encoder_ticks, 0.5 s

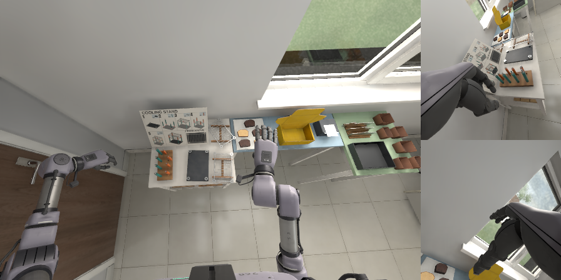R joints -25 3 140 158 40 -165, 427 -211 1276, 62 -24 -74, 75 -7 65, 96, tips 15 -12 123, 26 105 124, 5 106 125, -16 106 122, -40 102 103. L joints 1 47 79 83 -69 -72, 411 496 1083, 0 0 -100, -57 82 0, 7, tips 15 -30 124, 22 -62 125, 5 -44 74, -11 -40 66, -27 -38 60. Torso joints 778. Base. Head -3 69. Camera 216 -3 1865, 36 -2 -93, -6 -100 0
1763,2080,3643,3844,2501,169,96,15,-12,123,26,105,124,5,106,125,-16,106,122,-40,102,103,2062,2586,2948,2990,1263,1232,7,15,-30,124,22,-62,125,5,-44,74,-11,-40,66,-27,-38,60,778,0,0,2048,2011,2830

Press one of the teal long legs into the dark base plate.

1763,2086,3643,3843,2504,175,96,15,-12,123,26,105,124,5,106,125,-16,106,122,-40,102,103,2061,2583,2949,2989,1262,1232,7,15,-30,124,22,-62,125,5,-43,75,-11,-40,67,-27,-37,60,778,-4,-25,2048,2011,2830
